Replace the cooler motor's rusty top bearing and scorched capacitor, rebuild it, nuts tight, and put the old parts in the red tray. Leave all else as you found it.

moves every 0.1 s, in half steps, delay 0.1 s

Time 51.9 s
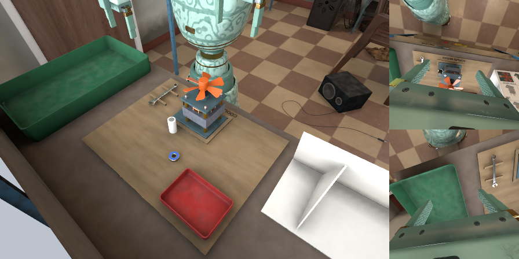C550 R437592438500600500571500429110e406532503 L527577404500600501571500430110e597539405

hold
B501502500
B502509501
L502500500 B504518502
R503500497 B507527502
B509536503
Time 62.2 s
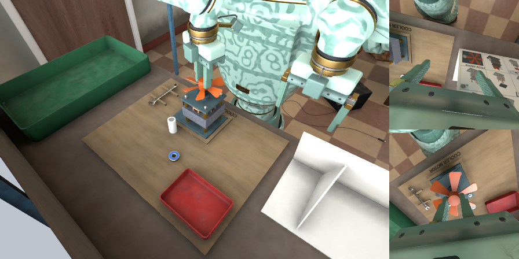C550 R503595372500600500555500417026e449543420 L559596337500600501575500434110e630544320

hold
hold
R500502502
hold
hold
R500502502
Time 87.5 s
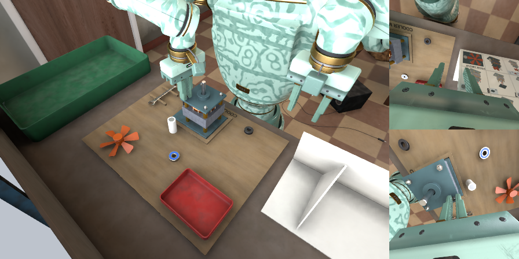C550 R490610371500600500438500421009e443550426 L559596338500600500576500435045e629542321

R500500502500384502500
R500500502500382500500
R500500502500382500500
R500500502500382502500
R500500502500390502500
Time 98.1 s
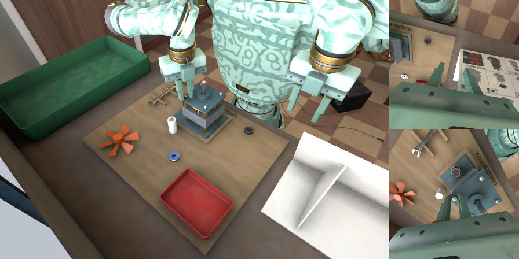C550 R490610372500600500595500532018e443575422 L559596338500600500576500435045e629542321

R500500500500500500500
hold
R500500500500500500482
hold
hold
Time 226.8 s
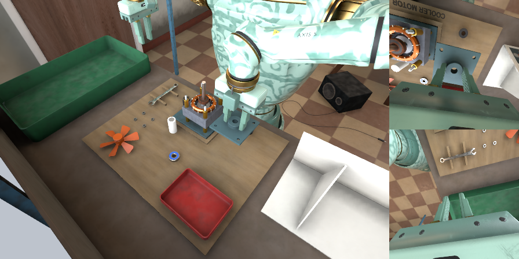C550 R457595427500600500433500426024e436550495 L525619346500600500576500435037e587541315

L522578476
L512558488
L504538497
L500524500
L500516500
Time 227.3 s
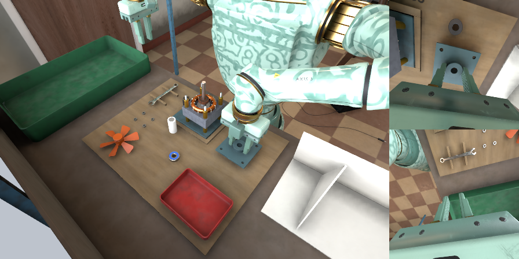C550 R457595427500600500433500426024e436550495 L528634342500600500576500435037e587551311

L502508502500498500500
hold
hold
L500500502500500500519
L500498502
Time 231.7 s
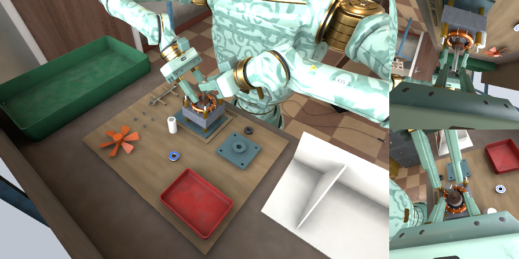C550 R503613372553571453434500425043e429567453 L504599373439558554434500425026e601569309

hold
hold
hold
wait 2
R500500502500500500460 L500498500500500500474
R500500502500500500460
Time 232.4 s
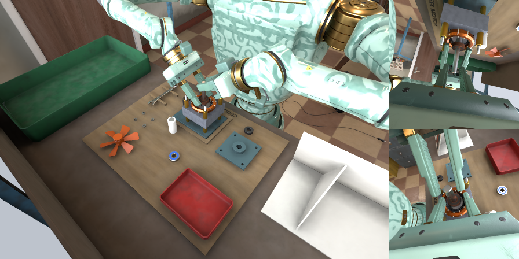C550 R504614371553571453434500425040e429567453 L504600373439558554434500425026e601569309

R500500502500500500469
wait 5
R500496502 L500502502
R500494500 L500506500
R500490500 L500508500
R500488500 L500512500
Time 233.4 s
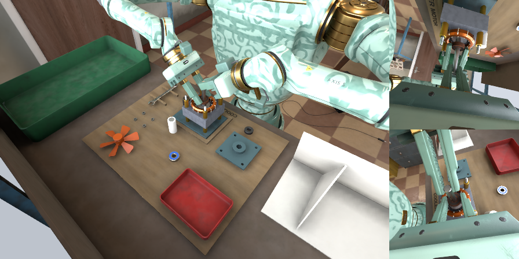C550 R504614371553571453434500425031e429567453 L504599373438557554434500425011e601569309

R500486502
R500484502
hold
hold
R500486500498518498500
R498486500498534498500
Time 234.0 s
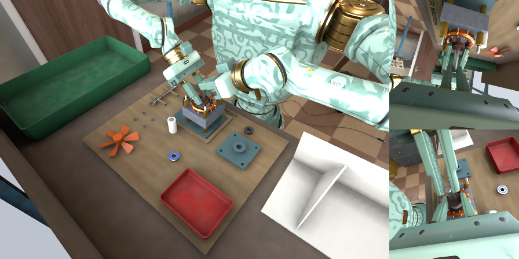C550 R504614371551572453432500426031e430566452 L504599373438556555434500425011e601570309

R498486502497542496500 L500512502
R498486502497536496500
R500486502498502498500e499488506
R501488504498464498500e500478512
R501486504498446498500e498484511
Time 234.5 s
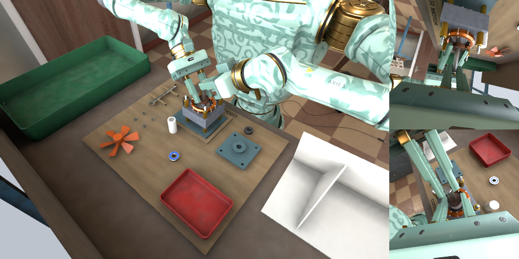C550 R504613371542572445420500440031e430564452 L504599373438556555434500425011e601570309

R500486502498444498500 L500512500498500498500
R500486502496444499500
R500486502496448499500
R500486502497468496500
R500488502497488496500
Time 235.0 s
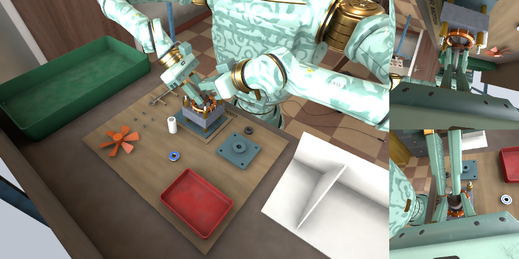C550 R504612372563572471458501409031e431566448 L503599373437556555435501424011e602570309

hold
hold
R500488500500522498500
R498488500500546500500
R498486500498554498500
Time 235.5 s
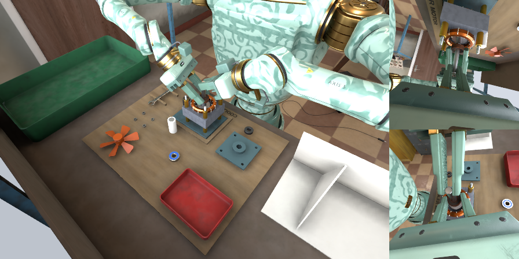C550 R504612371560572465450500413031e430564450 L503599373438556555434500425011e602570309

R498486502498554498500
R498488502499554496500
R497476505499548496500
R499478504499512496500e500484510
R499480504498472498500e501480514
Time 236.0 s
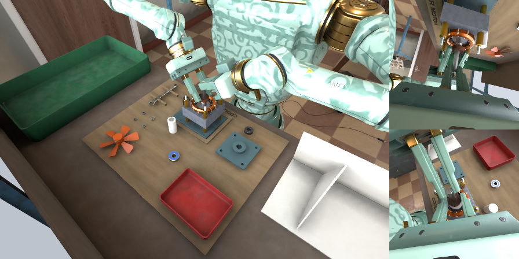C550 R504611371540572444418500442031e430560452 L504599373438556555434501425011e602570309

R499484504498454498500e498490513
R499484504498452498500e499504504
R498484502496450499500e501520492
R498484502496456499500e501524486
R498484502497486496500e500506500
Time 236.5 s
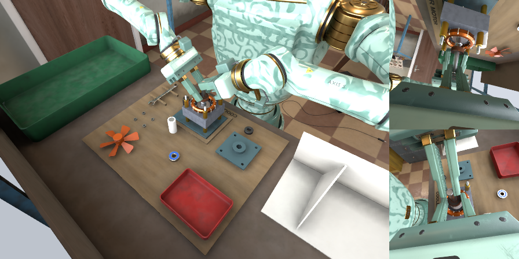C550 R504610372559572464447500415031e430562450 L503599373438556555435501424011e602570309

R498486502497516496500e501488514
R498486502498532498500e498474523
R498486502498534498500e500472520
R498486502499522496500
R499490504
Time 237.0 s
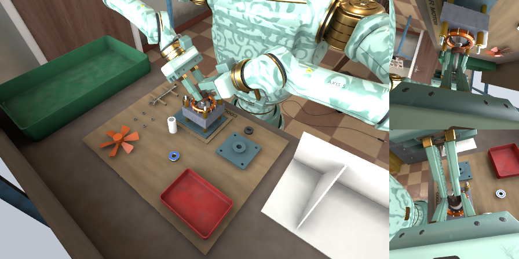C550 R504608371553571453435499424031e431556453 L503599373438556555434500425011e602570309

hold
hold
R498502502 L502506500
L502500500
hold
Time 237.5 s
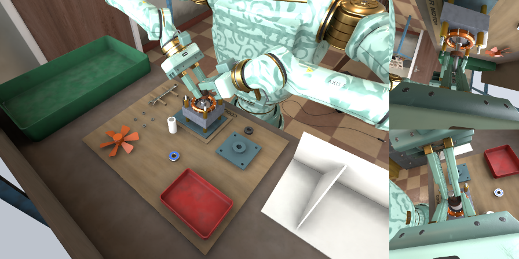C550 R504608371553570453433500425031e430557453 L503600373438556554434500425011e601570309

hold
R498502502500500502500
L502498500
hold
L502498500498500500510
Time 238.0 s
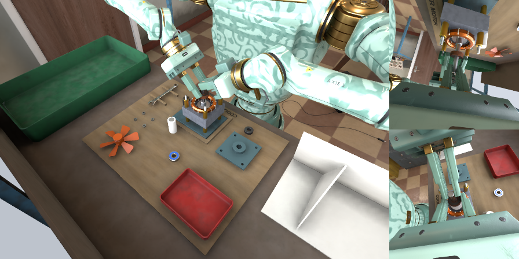C550 R504608371553570453434500425031e430557453 L503600373438557554434501425011e601569309

hold
hold
hold
L502498500
R500500502 L511490492
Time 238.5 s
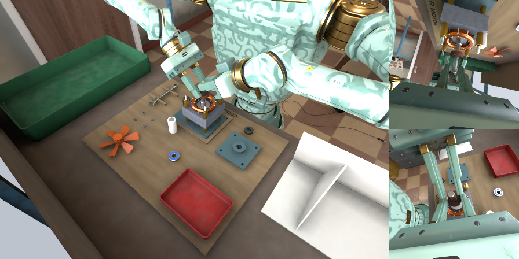C550 R504608372553571453433500425031e430557454 L504599373438557554434500425021e602569309

L521480484
R502490502 L534474473
R502480502 L541472468
R502474502 L537476471
R500476502 L529486478
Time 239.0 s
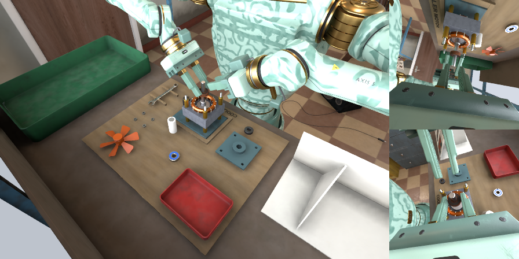C550 R504604372552571453433500425031e431555454 L513593365438557553435500424021e613568311

R500488500 L514494489
R502502500
hold
hold
L500496498495488493500
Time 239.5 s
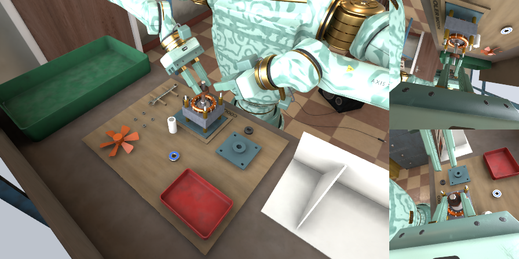C550 R504604372553571453433500425031e431555454 L514593364438558553435500424021e616568311

R502496500 L499490494489474486500
R502482502 L501482492486458478500
R500464502 L502480489484444470500e468410504
R500452502 L511480484486436466500
R500450498500502498500 L526484477489434463500
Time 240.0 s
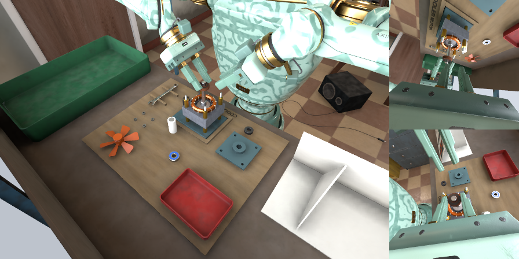C550 R504598372552571453433500425031e431552454 L514589362438576520469500405021e610550312

R498460480500510498500 L551494466495434460500
R496476458498520500500e514468475 L574506458499432460500
R491492430500534500500 L592514448505432458500
R487506409500546500500 L604518444511434459500
R485524397500554500500 L608520445515434461500
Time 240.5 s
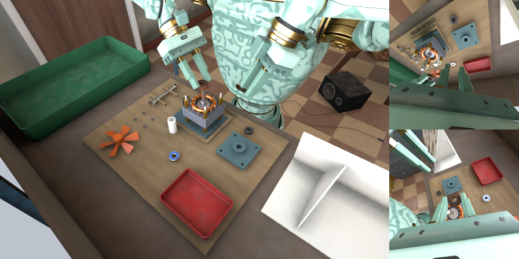C550 R502593358541571442418501443031e435545446 L534591349468594490530500405021e614535319

R485540395498558500500 L605520452519434462500
R481552398498560500500 L594518460520442468500
R479558400498562500500 L579514467520452474500e545530504
R482562402498562500500 L559510477517464481500e532534498
R482562404498562502500 L538508485512476488500e520530496
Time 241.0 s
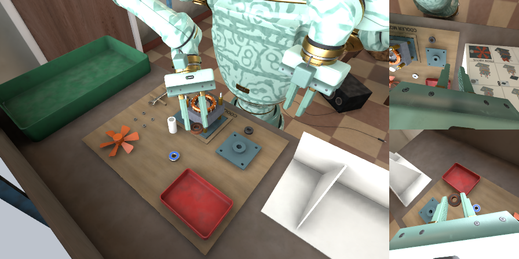C550 R497607330505571430400501493031e447548420 L556595339497600497571500430021e628541321

R481564406498560502500 L519504494507486493500e512516498
R481562410500560500500 Le500506498
R483556420500554500500
R487546431498546502500 L500500502
R491534451498536502500
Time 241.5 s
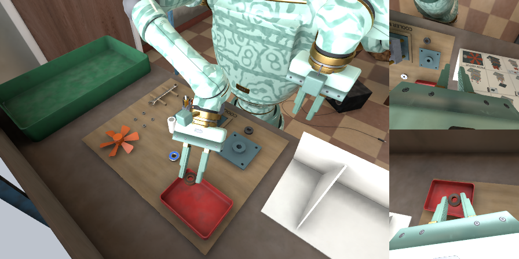C550 R492623306468571437411500545031e470560399 L559595338500600500575500434021e629543320

R494524469498524500500
R497512486498512500500
hold
hold
R500516498
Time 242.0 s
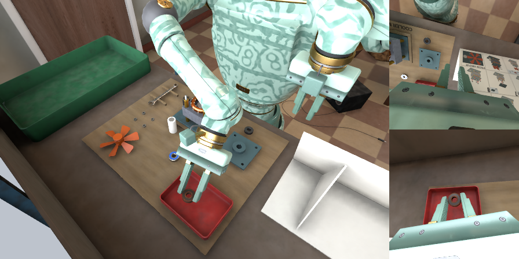C550 R492626303463570440415500553031e477564395 L559595338500600500575500434021e629543320

R497532496
R498538498
R498534498500500500500
R498526500
R500516502
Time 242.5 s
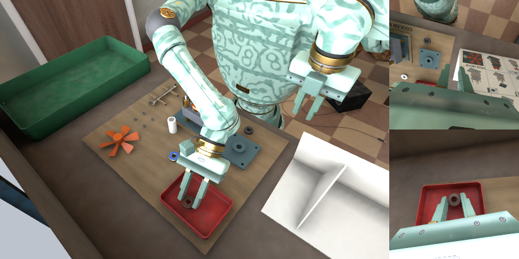C550 R491634302463571440415500553031e478570394 L559596338500600500575500434021e629543320

hold
R500502502
hold
hold
R500500500502500500514
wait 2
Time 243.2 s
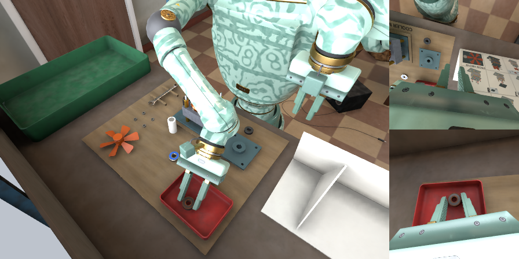C550 R491635302463571440415500553045e478571394 L559596338500600500575500434021e629543320

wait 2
R500498502
R500494502500500500505
R503478506
R506462513
R502456524506500497500
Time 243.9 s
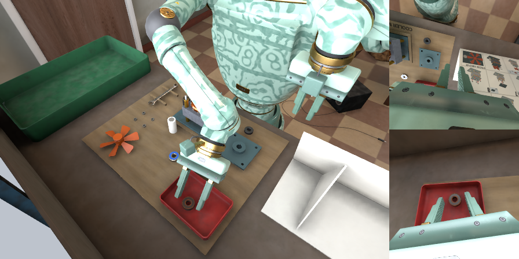C550 R492630304463571440415500553050e477567395 L559596338500600500575500434021e629543320

R496460535515500491500
R487478549525500483500
R481496562535500479500
R476504569540500476500
R477504571542500474500
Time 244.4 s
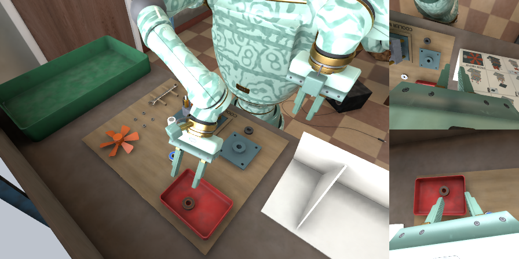C550 R487626319477590463415500553050e467560400 L559596338500600500575500434021e629543320

R477502573542500474500
R477502573540500474500
R480500567538500477500
R482500556533500480500
R487500541524500485500
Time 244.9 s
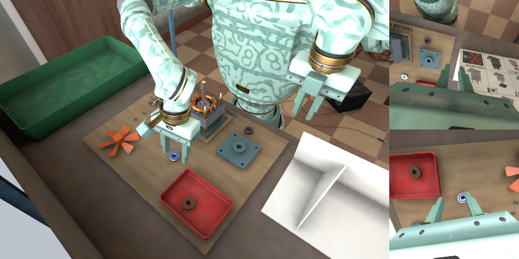C550 R482627334495600492415500552050e460559405 L559596338500600500575500434021e629543320

R491500530517500491500
R497500517509500494500
hold
hold
hold
hold
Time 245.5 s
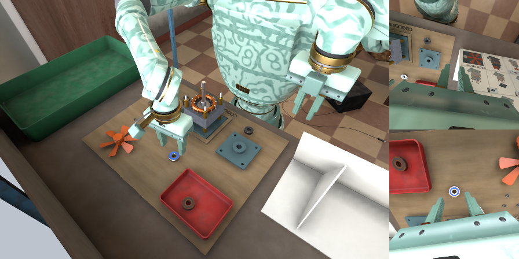C550 R481627338500600499415500552050e459559406 L559596338500600500575500434021e629543320

R498520500
R498542500
R498550500
R500544500
R500526500
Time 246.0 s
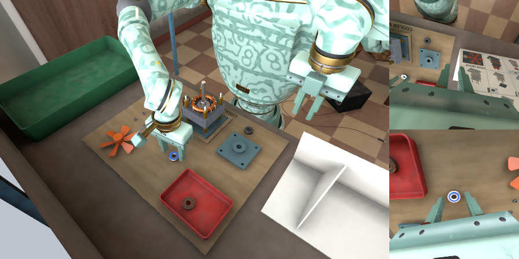C550 R481637338500600500415500552050e459565405 L558596338500600500575500434021e629543320

hold
hold
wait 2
R500500502502500500460
R500500502502500500460
R500500500500500500460
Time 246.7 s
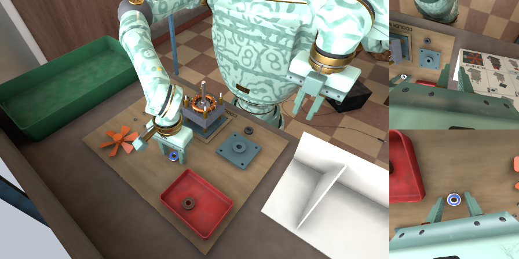C550 R481638338500600500415500552031e459566405 L559596338500600500575500434021e629543320

R500498500498500500490
R500498500500500500490
R500498502500500500490
hold
hold
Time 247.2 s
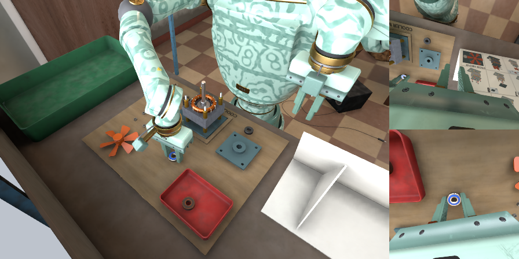C550 R481638338500600500415500552031e459565405 L559596338500600500575500434021e629543320

hold
hold
R500478500
R503454504
R513430514
R522414529
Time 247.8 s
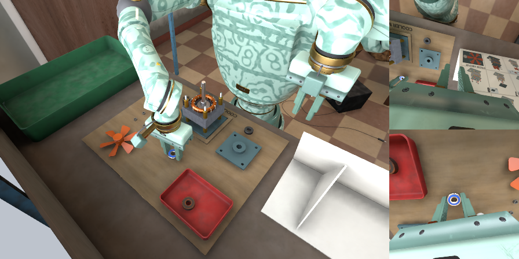C550 R481631339500600500415500552031e458560407 L558596338500600500575500434021e629543320

R530404539
R535402546
R540402552
R541404556
R547416565
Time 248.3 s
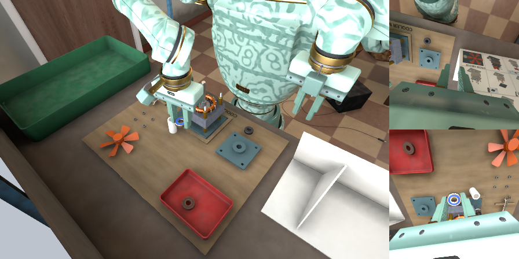C550 R491603351500600499415500552031e455543414 L559596338500600500575500434021e629543320

R556434573
R559458579
R559478577
R546492563
R533498545
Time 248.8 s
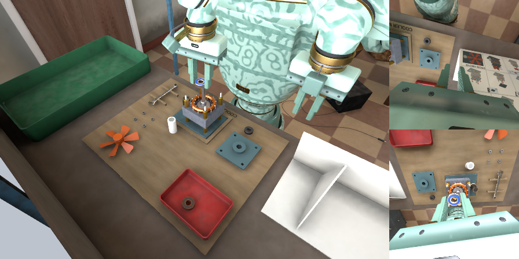C550 R505593370500600499415500552031e453536421 L559596338500600500575500434021e629543320

R517500523502500500500
hold
R502500502
hold
R500500500
R490502500
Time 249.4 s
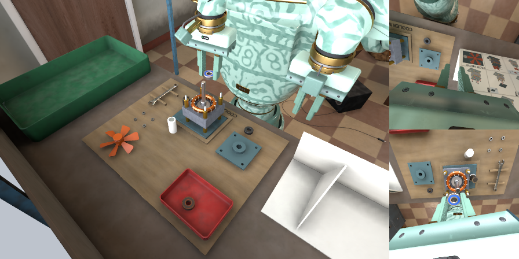C550 R507593373500600500415500552031e453536421 L559595338500600500575500434021e629543320

R479506498
R482512499
R490516500
R496512501
hold
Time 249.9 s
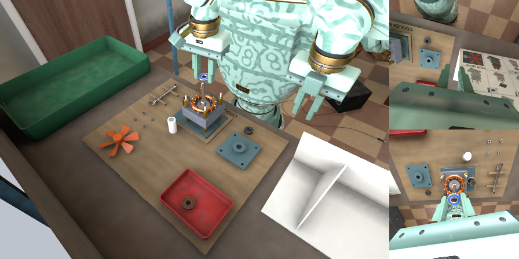C550 R503596372500600500415500552031e451538422 L559596338500600500575500434021e629543320

hold
R500498500
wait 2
R500500500
R500504500
R500508502
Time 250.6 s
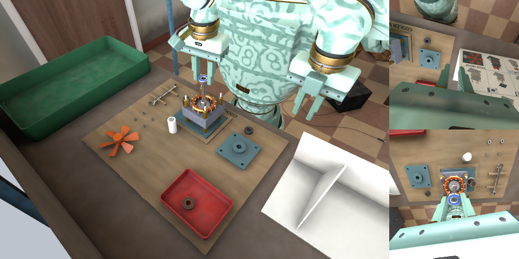C550 R503597372500600500415500552031e451538422 L559595338500600500575500434021e629543320

R500510502
R500510500
R500510500
R500510502
R500510502
